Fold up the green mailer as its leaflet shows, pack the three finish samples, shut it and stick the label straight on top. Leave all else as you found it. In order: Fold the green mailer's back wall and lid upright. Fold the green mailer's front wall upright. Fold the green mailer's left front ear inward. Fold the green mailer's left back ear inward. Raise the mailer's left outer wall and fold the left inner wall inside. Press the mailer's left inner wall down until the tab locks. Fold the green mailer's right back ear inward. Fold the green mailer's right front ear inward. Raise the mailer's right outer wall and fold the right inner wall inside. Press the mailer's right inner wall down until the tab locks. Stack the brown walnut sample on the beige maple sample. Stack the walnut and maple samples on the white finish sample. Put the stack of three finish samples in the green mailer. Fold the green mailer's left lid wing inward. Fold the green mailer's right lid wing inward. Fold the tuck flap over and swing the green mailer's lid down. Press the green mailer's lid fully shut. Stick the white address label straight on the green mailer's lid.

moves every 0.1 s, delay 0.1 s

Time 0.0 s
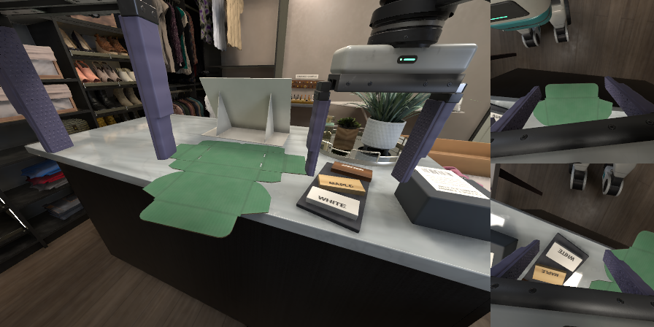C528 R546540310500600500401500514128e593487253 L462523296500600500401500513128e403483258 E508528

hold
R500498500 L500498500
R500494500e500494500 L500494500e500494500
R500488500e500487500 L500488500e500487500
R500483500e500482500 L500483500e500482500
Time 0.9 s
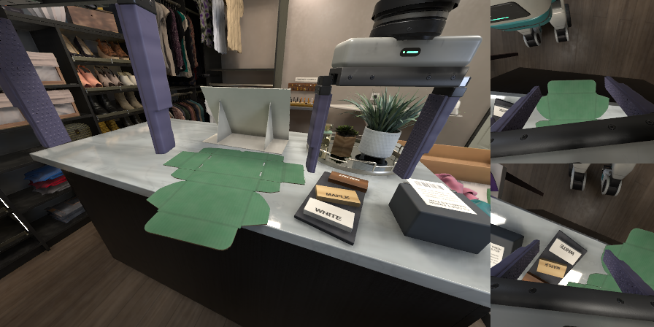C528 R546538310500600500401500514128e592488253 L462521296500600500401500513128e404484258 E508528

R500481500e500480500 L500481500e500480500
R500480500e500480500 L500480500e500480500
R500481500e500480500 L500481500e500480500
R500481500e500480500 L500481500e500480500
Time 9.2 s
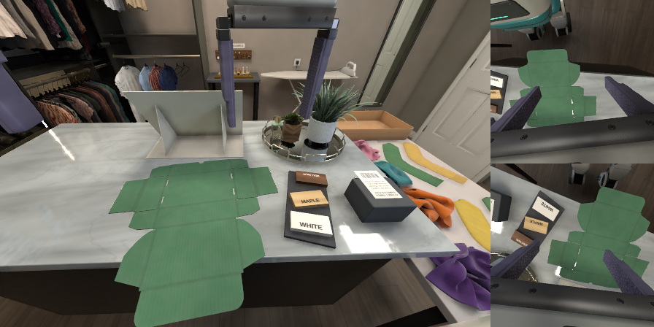C539 R512536322500600500403500476128e577483287 L439519278500600499403500475128e399479221 E486539

hold
R499500500
hold
hold
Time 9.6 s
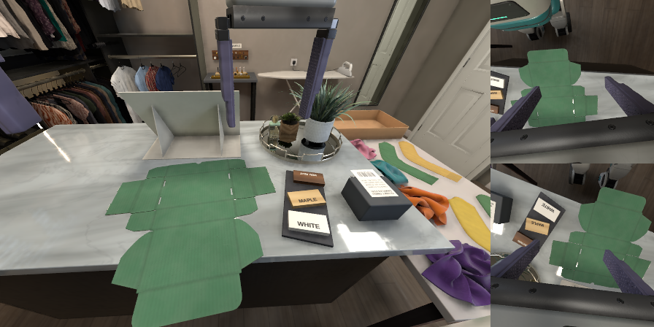C539 R512536322500600500403500476128e577483287 L439519277500600500403500475128e399479221 E486539

hold
E505502
E523509
E545518
E558523
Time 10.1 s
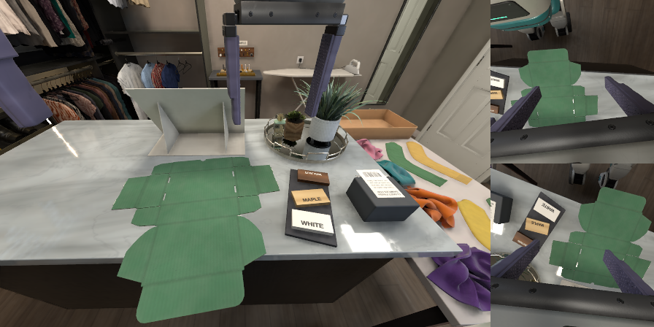C541 R516535321500600500402500481128e579482283 L442518281500600500402500480128e399479226 E489540

E549519
hold
hold
hold
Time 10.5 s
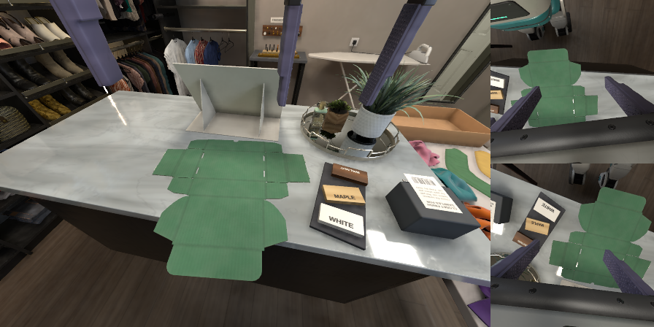C545 R534534317500600500400500500128e588481267 L453517292500600500400500499128e400477246 E500544

hold
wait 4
L501501501
L502502503500501499500
L503504504500503499500
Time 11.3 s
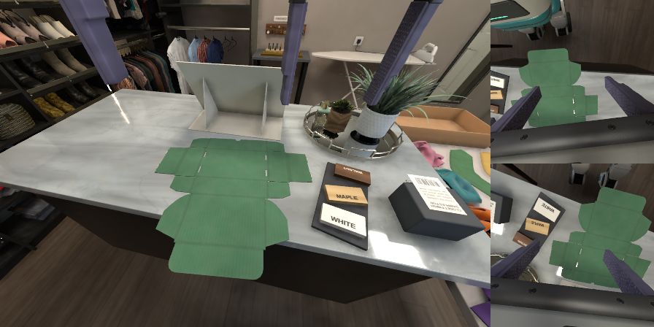C545 R535534317500600500400500501128e588481267 L453517292500600500400500500128e400477247 E500545

L504505506500504498500
L506506507501504498500e497506509
L507507509501505497500e496507511
L508509510501506496500e496508512
